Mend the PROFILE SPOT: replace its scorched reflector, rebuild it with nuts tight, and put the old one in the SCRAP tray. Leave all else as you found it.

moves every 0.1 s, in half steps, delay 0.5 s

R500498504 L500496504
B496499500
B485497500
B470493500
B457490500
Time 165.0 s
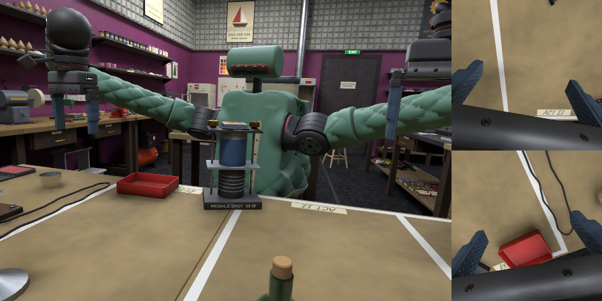C510 R414522409500600500412500547110e355484520 L573512343500600500412500547110e675485413

B448489500
B442488500
B442487501
R498502494 B448488501
B456490500
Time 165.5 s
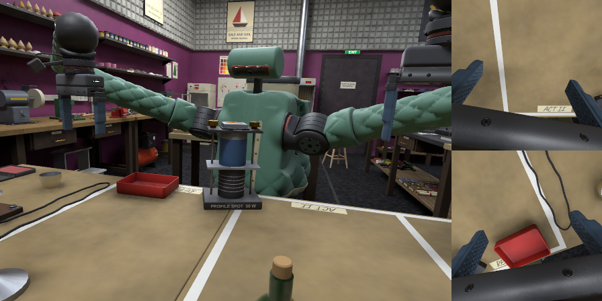C510 R417522420500600501412500547110e358483532 L576512354500600500412500547110e679486424

B468493500
L498498500 B484497500
hold
hold
hold
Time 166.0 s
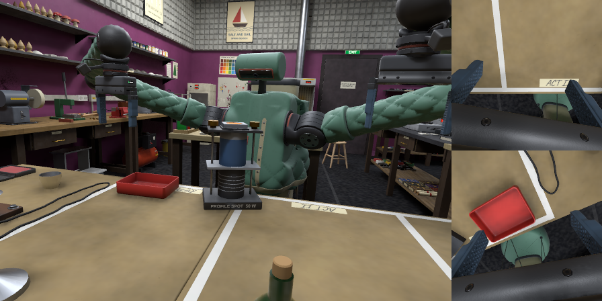C510 R425522448500600500412500547110e366484557 L584512382500600500412500547110e686485451

hold
hold
hold
hold
hold
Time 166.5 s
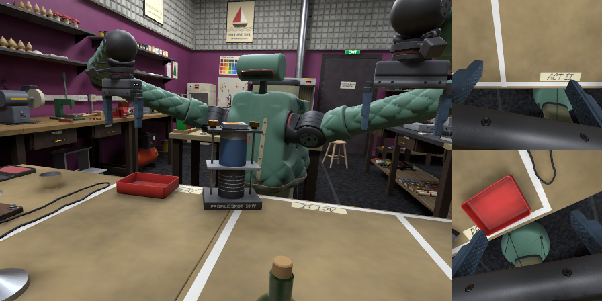C510 R426523450500600501412500547110e367484561 L585513384500600501412500547110e687485455

hold
hold
L485492517500506500500
L468488532500514500500
L447484549500524500500
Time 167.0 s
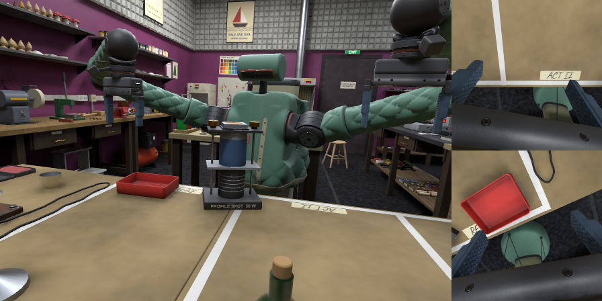C510 R426522451500600500412500547110e367484562 L585512385500600500412500547110e687486455

L432482558500532500460e465466484
L424480567500536500460e459458483
L423478569500534500460e457460483
L423478569500534500460e453460481
L424478567500536500478e449460479
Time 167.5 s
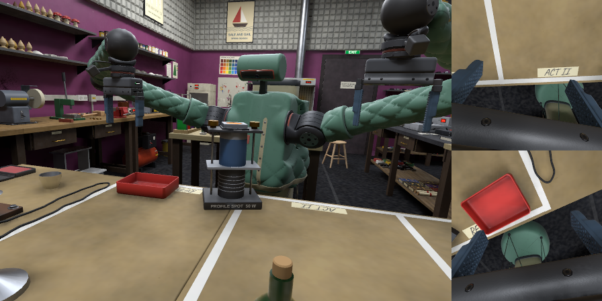C510 R426522451500600500412500547110e367484562 L579511391500600500417500555110e685484454

L422478567500536502500e445460478
L421480569500536502500e443460480
L424480567500534500500e441460480
L421478571500536500500e435460478
L423480569500534500500e433462480
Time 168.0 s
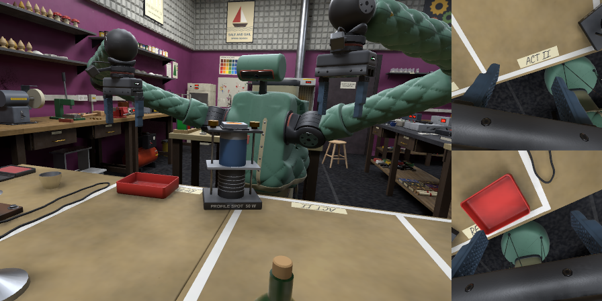C510 R426522451500600500412500547110e367484562 L557505409500600500441500581060e676473451

L426480567500534500500e433462482
L434482560502530500500e437468482
L445482551502526502500e443474484
L460488537500520502500
L472492526500512500500
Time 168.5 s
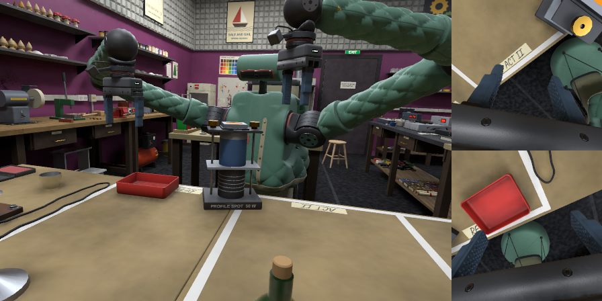C510 R426522451500600500412500547110e367484562 L538501425500600499467501594060e662462447

L487494515500506500500
hold
hold
hold
hold
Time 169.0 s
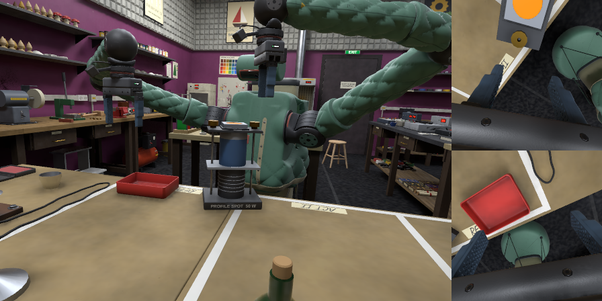C510 R426522451500600500412500547110e367484562 L525498436500600500488500599060e650455445

hold
L500496502
L502496504
L502496504
hold
hold
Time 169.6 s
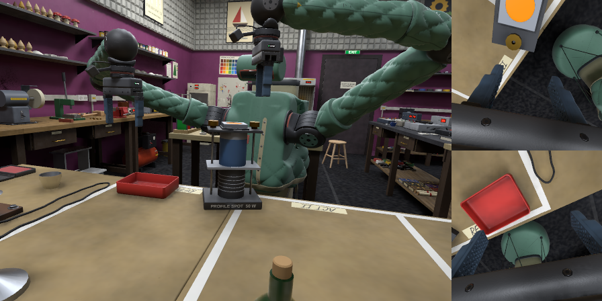C510 R426522451500600500412500547110e367484562 L524498437500600500489500599060e650455445

hold
L500500500500522500500
L498502498500546500500e487520479
L496506494500574500500
L494508494500594500500e482536467
L494512494500604500500e482538467
L494510494500610500500e482540467
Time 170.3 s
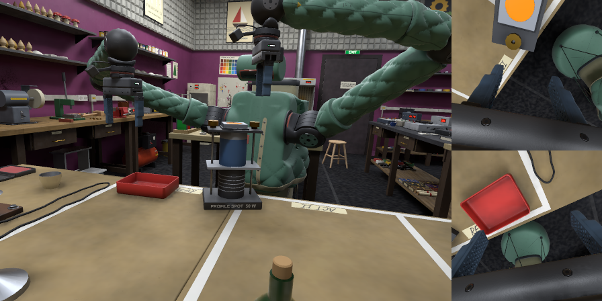C510 R426522451500600500412500547110e367484562 L524498437500600500499500600060e650456444

L494510494500610500500e482542467
L495510492500610500484e480542467
L495510492500608500500e482542469
L494510494500610500500e480540471
L494510494500608502500e482540473
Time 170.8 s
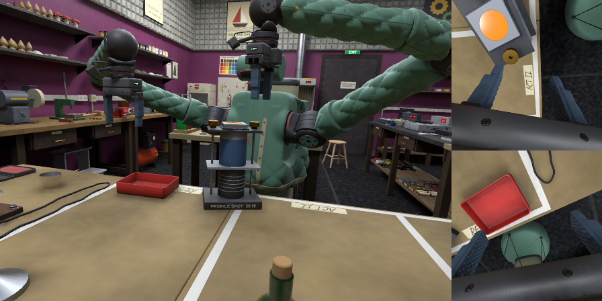C510 R426522451500600500412500547110e367484562 L523500435500600500570500572060e648465438

L495510492500610500500e480540473
L495510492500610500500e480540473
L495510492500608500500e480540475
L494508494500598500500e479536477
L496508496500584500500e481532481
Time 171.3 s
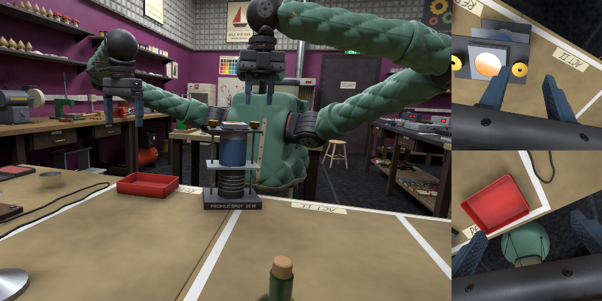C510 R426522451500600500412500547110e367484562 L521504432500600500598500481044e645474431

L496504498500560502500e487520487
L498502500500542500500
L500498500500522500500
hold
hold
